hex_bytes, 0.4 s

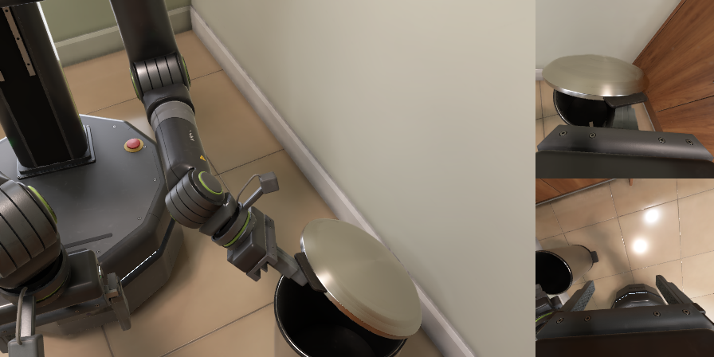R -228 594 279, 0 100 0, -95 0 -32, 110. L 51 737 441, 74 63 -22, 4 -37 -93, 0. Camera 1232, 0 75 66, 100 0 0

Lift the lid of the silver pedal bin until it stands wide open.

800802800800800801000CB980081280F7C17E8FF7
